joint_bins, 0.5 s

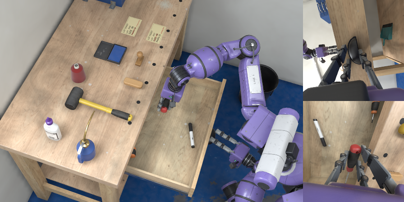R joints 108 144 -69 121 110 -79 140, 394 -515 187, 14 -8 -99, 71 -68 16, 32. L joints 80 9 -106 128 -51 -78 -14, 213 -308 48, 44 -90 1, 0 -1 -100, 33. Torso joints 217. Camera 948 285 1805, -26 -45 -85, -90 44 4

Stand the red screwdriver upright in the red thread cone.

122 108 162 64 138 114 158 46 128 128 128 128 128 128 128 0 128
